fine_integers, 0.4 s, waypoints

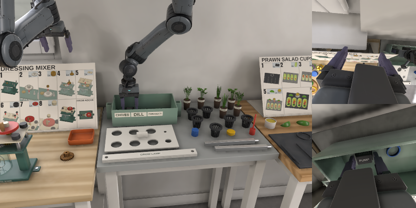R 363 -34 34, 1 0 -100, 8 -100 0, 55. L 357 270 332, 34 0 -94, 0 -100 0, 94. Base. Camera -758 -154 617, 89 -1 -45, 0 -100 1
36287,-3396,3371,31345,1297,143,5504,35655,27021,33221,30939,-56,5437,9400,0,0,0

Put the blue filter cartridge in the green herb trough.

34558,-6125,9006,31346,1306,160,5504,35644,27023,33222,30939,-55,5434,9400,-3,-9,0
